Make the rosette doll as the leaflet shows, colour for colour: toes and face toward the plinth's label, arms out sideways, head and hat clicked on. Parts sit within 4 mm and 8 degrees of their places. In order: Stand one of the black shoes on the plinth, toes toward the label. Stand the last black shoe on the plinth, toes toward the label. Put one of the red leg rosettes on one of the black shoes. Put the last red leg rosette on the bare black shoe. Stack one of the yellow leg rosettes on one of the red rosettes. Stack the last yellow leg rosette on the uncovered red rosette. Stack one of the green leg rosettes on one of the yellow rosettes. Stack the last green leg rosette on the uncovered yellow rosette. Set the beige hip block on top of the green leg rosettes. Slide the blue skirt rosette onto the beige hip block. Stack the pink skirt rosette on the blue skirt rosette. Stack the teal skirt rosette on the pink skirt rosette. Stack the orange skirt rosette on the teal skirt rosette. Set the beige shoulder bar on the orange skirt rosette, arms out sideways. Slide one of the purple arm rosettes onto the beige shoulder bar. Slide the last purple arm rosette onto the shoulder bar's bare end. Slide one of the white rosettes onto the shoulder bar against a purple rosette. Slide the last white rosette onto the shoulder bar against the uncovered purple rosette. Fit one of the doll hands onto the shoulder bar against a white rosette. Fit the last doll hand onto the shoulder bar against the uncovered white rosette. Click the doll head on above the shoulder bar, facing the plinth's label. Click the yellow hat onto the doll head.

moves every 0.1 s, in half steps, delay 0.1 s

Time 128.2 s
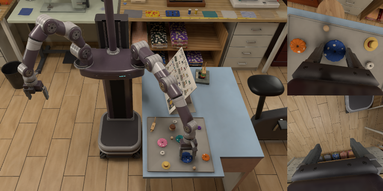C549 R344785493500600500600500501094e376679530 L571834424501595467400502503070e540746493

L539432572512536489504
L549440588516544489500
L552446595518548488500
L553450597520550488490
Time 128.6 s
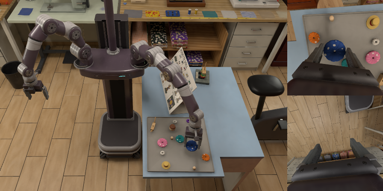C549 R344785494500600500600500501094e376679530 L581822441500597477407509534070e545729500

L555452599520552490500
L555452601518554490500
L554454603519556492504
L552454604519556492500
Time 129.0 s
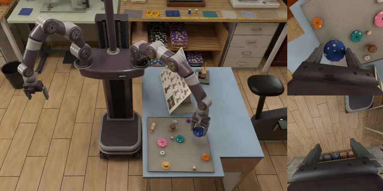C549 R344785494500600500600500501094e376679530 L591814459501599487424509564070e550719508

L550456604517558494500
L548458604517560494500
L546460607518562496500
L545462607516562497500
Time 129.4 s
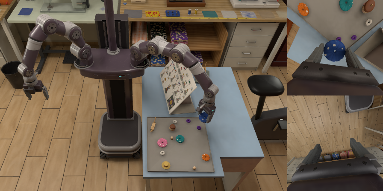C549 R344785494500600500600500501094e376679530 L601806480501600497458503591070e554711518

L543464610516564499500
L539468612516566499500
L534472614515568501500
L532474616515570503500
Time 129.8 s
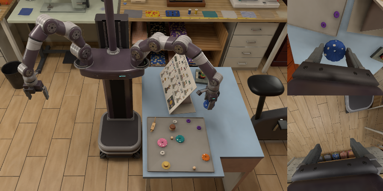C549 R344785494500600500600500501094e376679529 L609800502503600506504494600070e557704528

L530476616515570503500
L527478619515570505500
L523482620516570507500
L521486620516568507500
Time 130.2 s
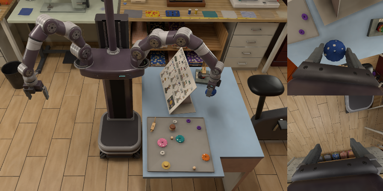C549 R344785494500600500600500501094e376679529 L615796526504599513551487585070e559700539

L519488623516568509500
L515492623517566511500
L513496622517564513500
L511498622515564513500
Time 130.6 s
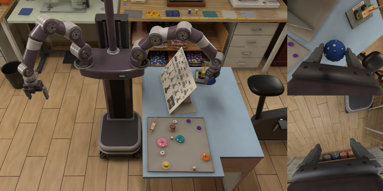C549 R344785494500600500600500501094e376679529 L618794551505598521585485550070e560698549

L509500621515562513500
L507500621515562515500
L506502619515558515500
L508504617515554515500
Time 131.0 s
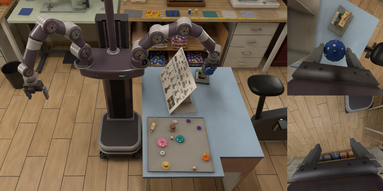C549 R344785494500600500600500501094e376679529 L620795575505596527599493508070e561698560

L510504598513542512500
L510506580510532508500
L509506553507518505500
L504506532
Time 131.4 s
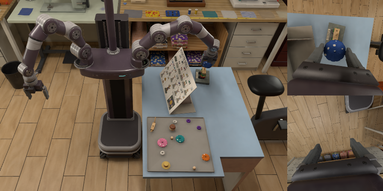C549 R344785494500600500600500501094e376679529 L622796592505595532599500484070e563701568

L501502514
L501500504
hold
L498498500
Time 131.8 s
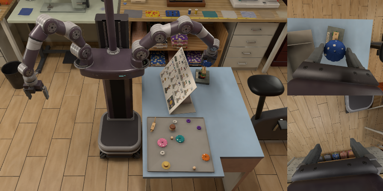C549 R344785494500600500600500501094e376679529 L622797594505594533599500484070e564702568

hold
L498498500
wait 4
L498498498
L497498496
hold
hold
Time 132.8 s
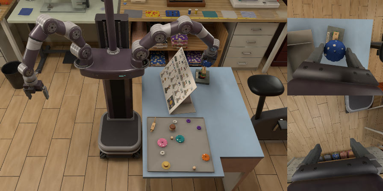C549 R344785494500600500600500501094e376679529 L622797593505594533599500484070e564702568

hold
L501500514
L504504528
L505506542
L505506546
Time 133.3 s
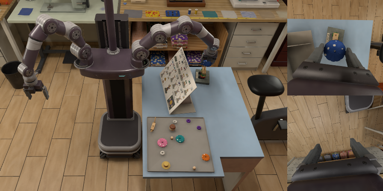C549 R344785494500600500600500501094e376679529 L623798597505594533599500484070e564703571

L505504536
L503504524
L500504510
L498508502
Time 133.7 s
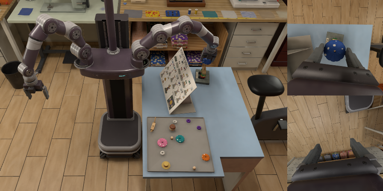C549 R344785494500600500600500501094e376679529 L624799603505594533599500484070e565705574

L498512500
L498516500
L498524500
L500536498
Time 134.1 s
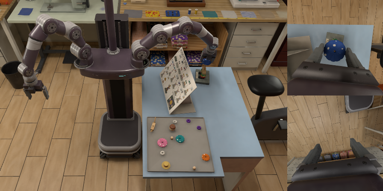C549 R344785494500600500600500501094e376679529 L624802604505594533599500484070e566708574

L500546498
L498554498
L498556500
L498554500
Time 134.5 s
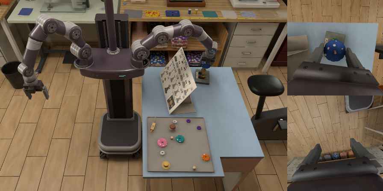C549 R344785494500600500600500501094e376679529 L624813603505594533599501484070e569715575

L498542500
L498526500
L498512498
hold
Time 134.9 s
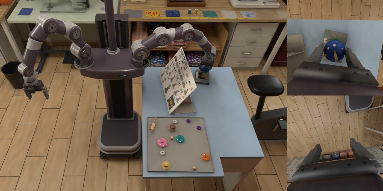C549 R344785494500600500600500501094e376679529 L624821604505594533599500484070e571720575

hold
hold
L498500500500500500514
L498500500500500500512
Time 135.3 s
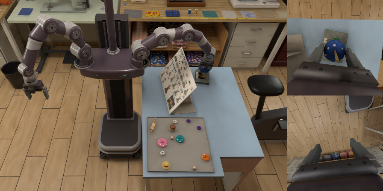C549 R344785494500600500600500501094e376679529 L624821603505594533599500484072e571720575

hold
hold
L498494500
L498484500
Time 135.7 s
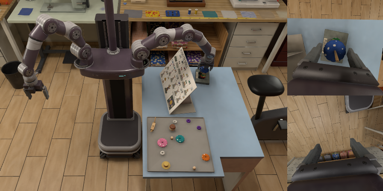C549 R344785494500600500600500501094e376679529 L624821604505594533599500484082e571720575

L498470498
L494444493
L490420482500502500500
L480410461498504498500
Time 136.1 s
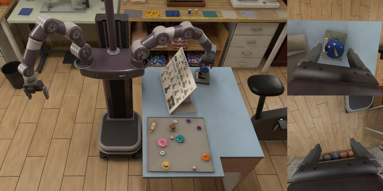C549 R344785494500600500600500501094e376679529 L623811602506594533599500483082e568711574

L469414441498504498500
L462418426496504499500
L459422421496504501500
L457428419496506501500
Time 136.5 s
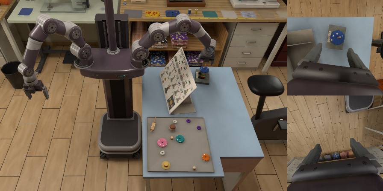C549 R344785494500600500600500501094e376679529 L616794588509595531598497480082e558695566

L457430419494506501503
L456430417494506499500
L456430415494506499500
L452438414496506501500
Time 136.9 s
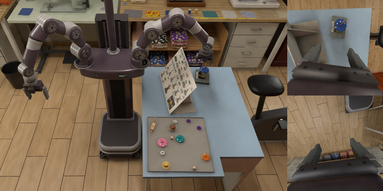C549 R344785494500600500600500501094e376679529 L608780571511596527597495476085e546683558

L449442410494506501500
L447452409495506503500
L444458405495506503500
L439470404495506503500
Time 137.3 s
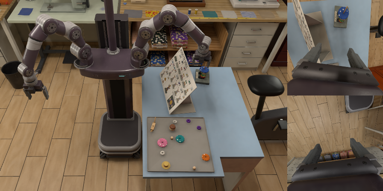C549 R344785494500600500600500501094e376679529 L597770553512596524596495471085e534676552

L435478403495506503500
L433490403495508505500
L434502407495508505500
L432514406495506505500
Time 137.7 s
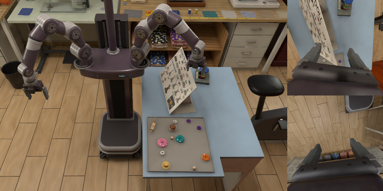C549 R344785494500600500600500501094e376679529 L584767533512597521594496467085e526673547

L432526408495506505503
L436534409497506505500
L439542412497506505500
L441552412497506505500
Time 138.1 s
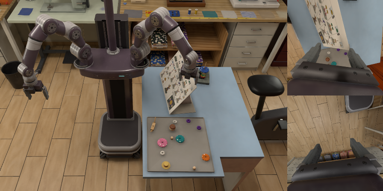C549 R344785494500600500600500501094e376679529 L571774514511597520593498463088e524675538

L446556415496506503500
L448564417496506503500
L451568420496506503500
L454572424496506503500
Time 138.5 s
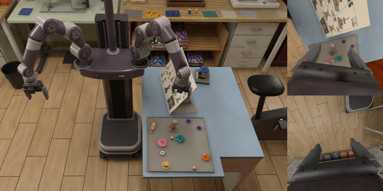C549 R344785494500600500600500501094e376679529 L560786497510598519591499459088e525682525

L456578425
L459580429496504503500
L461580428496506503500
L461580428498506500500
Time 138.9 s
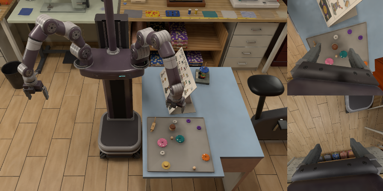C549 R344785494500600500600500501094e376679529 L552803482509598518590500456088e525693511

L459582429498504500500
L459582429498504500500
L461580428496504501500
L461578428496504501500
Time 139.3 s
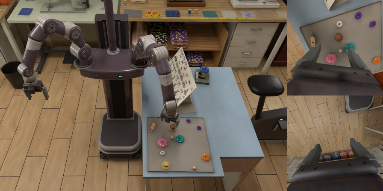C549 R344785494500600500600500501094e376679530 L544819467510598519589500454088e523709497

L461574430498504500503
L468560441498504500500
L471548451
L478530464496502501500
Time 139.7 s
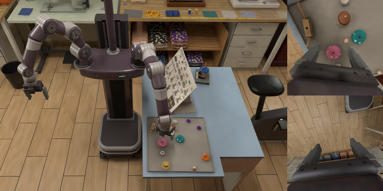C549 R344786493500600500600500501094e376679530 L537832454510598518588500452091e519725489

L485516479
L493504487
hold
hold
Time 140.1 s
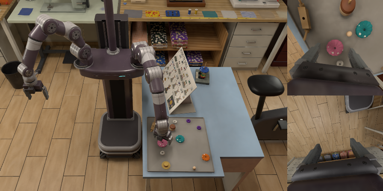C549 R344785494500600500600500501094e376679530 L535834451510598518587500451091e517728487

hold
hold
hold
L503500504
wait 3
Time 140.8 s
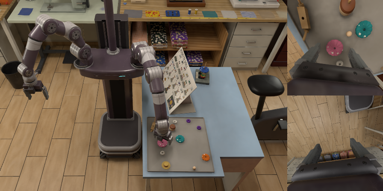C549 R344785494500600500600500501094e376679530 L535835451510598517587500451091e518728488

L500508502500500500491
L500518502500498500487
L502526502
L503528504
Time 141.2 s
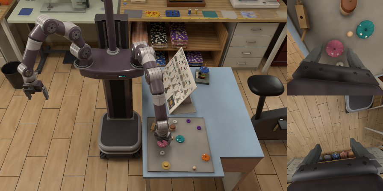C549 R344785494500600500600500501094e376679530 L535838451509598518588500452078e518731487

L500522502
L500514502
hold
hold
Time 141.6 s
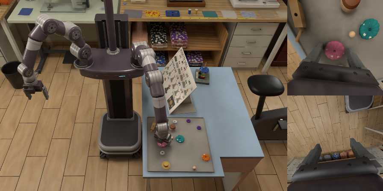C549 R344785494500600500600500501094e376679530 L535842451509598518588500452078e518735487

hold
L498500502500500500479
hold
L500498502
hold
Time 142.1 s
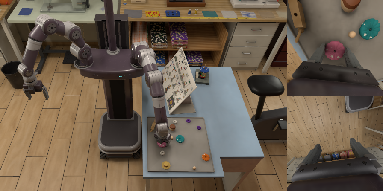C549 R344786494500600500600500501094e376679530 L535842451509598518588500452063e518735487

L500492502
L500480502
L506460511500500500490
L513438524
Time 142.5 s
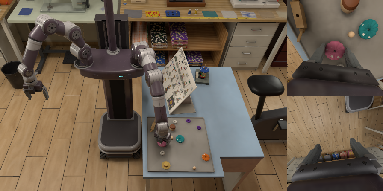C549 R344786493500600500600500501094e376679530 L536836452510598517588500452063e518731487

L525422542498500500500
L534416556
L540418567500498498500
L546420572
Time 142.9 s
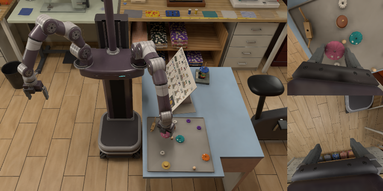C549 R344785494500600500600500501094e376679530 L542822462510598515588499452063e522713495

L546424576500500500500
L546426576500500500500
L546426576500498498500
L546424576500498498500
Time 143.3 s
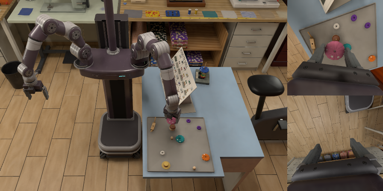C549 R344785494500600500600500501094e376679530 L551807477510598514588497453063e525697508

L546424576
L546426576500500500500
L546424576500500498500
L546426576500498498500
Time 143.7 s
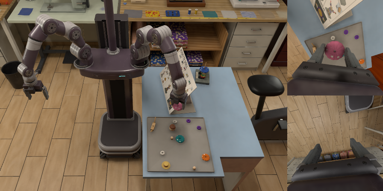C549 R344785494500600500600500501094e376679529 L560792492511599512588496453063e526684523

L548426576500498498500
L549426578
L549428578500498498500
L551432579
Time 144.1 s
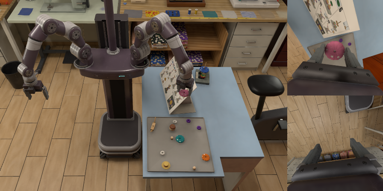C549 R344785494500600500600500501094e376679529 L570777507512599511588495454063e524676537

L553434581
L558438582502498498500
L560444584
L563454587502498498500
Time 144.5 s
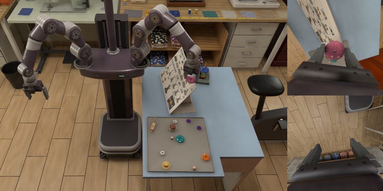C549 R344785494500600500600500501094e376679529 L581765524512599510589494455063e523672547

L564470591504498497500
L562492595
L559514596504498499500
L554530595504496499500
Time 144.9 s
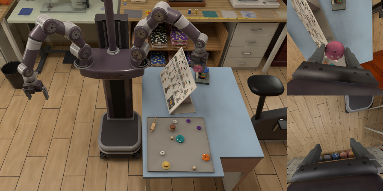C549 R344785494500600500600500501094e376679529 L593762543512599511589494455063e528672553

L550544596506496499500
L548552592506498499500
L543558589504500501500
L540562588504498501500
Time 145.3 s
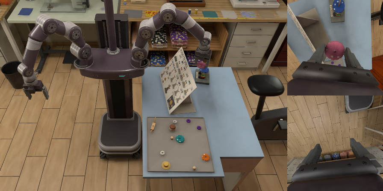C549 R344785494500600500600500501094e376679529 L604774563510598514590497457063e539678558

L539566588504498501500
L538568586
L538566584504498499500
L537562582504498501500
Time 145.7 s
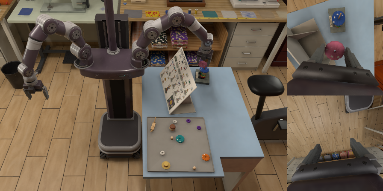C549 R344785494500600500600500501094e376679529 L611787578509598516591498458063e551688565

L536556576
L530544565
L522530549
L515518532
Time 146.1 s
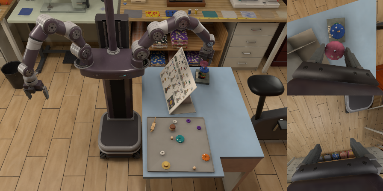C549 R344785494500600500600500501094e376679529 L617796592508598516591500458063e559697572

L508508517502498500500
hold
L500498502502500500500
L500498500
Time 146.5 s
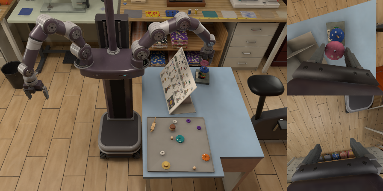C549 R344785494500600500600500501094e376679529 L618798594508598518591500459063e560699573

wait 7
L498498498
hold
hold
hold
L504500511
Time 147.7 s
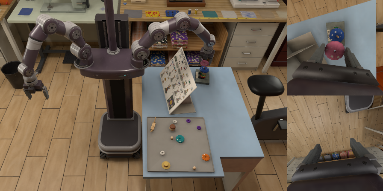C549 R344785494500600500600500501094e376679529 L618798594508598518591500459063e560699573

L513504524
L521508534502500498500
L525508540504500497500
L519506533
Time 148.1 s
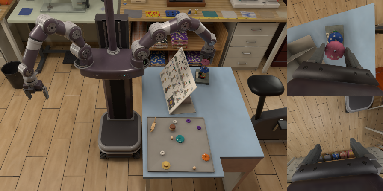C549 R344785494500600500600500501094e376679529 L623799601508598519591500459063e563703577

L510502520
L504504509
L500508502
L498514498
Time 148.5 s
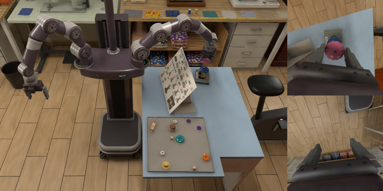C549 R344785494500600500600500501094e376679529 L624801603509598519591500459063e564705578

L498516498
L498522500
L498530500
L498540500
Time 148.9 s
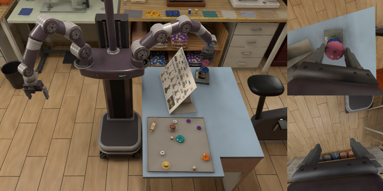C549 R344785494500600500600500501094e376679529 L624806603509598519591500459063e565708578

L498546500
L500548500
L500544498
L498534498
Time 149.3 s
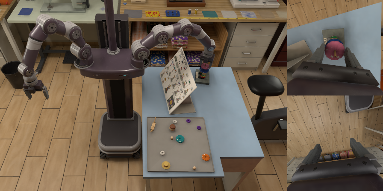C549 R344785494500600500600500501094e376679529 L624816603508598519591500459063e568715579

L498522500
hold
hold
hold
